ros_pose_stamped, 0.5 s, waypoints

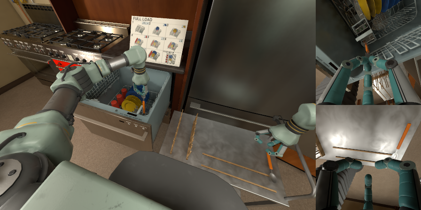R 501 -379 355, -12 11 -99, -43 -90 -5, 34, tips 0 -25 133, 22 12 132, -22 12 133. L 582 302 425, 0 0 -100, 100 -1 0, 1, tips 0 10 147, 6 -5 146, -6 -5 146. Base. Head 20 48. Camera 101 26 923, 63 23 -75, 34 -94 0
right_pose: {position: {x: 0.5007, y: -0.3794, z: 0.3553}, orientation: {x: -0.973, y: 0.216, z: 0.071, w: 0.042}}
right_gripper: {position: 0.0341}
right_thumb: {thumb_x: 0.0000, thumb_y: -0.0250, thumb_z: 0.1327}
right_index: {index_x: 0.0220, index_y: 0.0123, index_z: 0.1323}
right_middle: {middle_x: -0.0218, middle_y: 0.0124, middle_z: 0.1327}
left_pose: {position: {x: 0.5818, y: 0.3019, z: 0.4250}, orientation: {x: -0.711, y: -0.703, z: 0.001, w: 0.002}}
left_gripper: {position: 0.0011}
left_thumb: {thumb_x: 0.0000, thumb_y: 0.0102, thumb_z: 0.1467}
left_index: {index_x: 0.0056, index_y: -0.0050, index_z: 0.1459}
left_middle: {middle_x: -0.0062, middle_y: -0.0049, middle_z: 0.1457}
base: {forward: 0.0000, left: 0.0000, turn_left: 0.000}
head: {pan: 0.349, tilt: 0.836}

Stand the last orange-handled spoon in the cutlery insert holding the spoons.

right_pose: {position: {x: 0.5143, y: -0.4384, z: 0.3330}, orientation: {x: -0.995, y: 0.085, z: 0.025, w: -0.043}}
right_gripper: {position: 0.0340}
right_thumb: {thumb_x: 0.0000, thumb_y: -0.0246, thumb_z: 0.1327}
right_index: {index_x: 0.0218, index_y: 0.0127, index_z: 0.1318}
right_middle: {middle_x: -0.0219, middle_y: 0.0125, middle_z: 0.1329}
left_pose: {position: {x: 0.5814, y: 0.3036, z: 0.3748}, orientation: {x: -0.710, y: -0.704, z: 0.004, w: -0.001}}
left_gripper: {position: 0.0000}
left_thumb: {thumb_x: 0.0000, thumb_y: -0.0016, thumb_z: 0.1407}
left_index: {index_x: -0.0062, index_y: 0.0039, index_z: 0.1379}
left_middle: {middle_x: 0.0055, middle_y: 0.0039, middle_z: 0.1381}
base: {forward: 0.0000, left: 0.0001, turn_left: 0.001}
